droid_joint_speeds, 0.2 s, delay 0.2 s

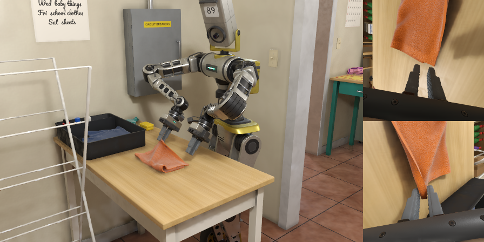R joints 82 18 -122 121 25 -75 20, 381 -14 63, 60 16 -79, 76 20 62, 16. L joints 70 48 -122 141 10 -94 32, 316 197 63, 60 16 -79, -76 -21 -62, 16. Torso joints 469. Base. Camera 901 1529 631, -36 -89 -28, -92 38 -1

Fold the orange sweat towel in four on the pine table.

[0.00, 0.00, 0.00, 0.00, 0.00, 0.00, 0.00, 0.93, 0.02, 0.02, 0.02, 0.00, 0.07, 0.03, -0.03, 0.73, 0.000, 0.000, 0.000, 0.00]
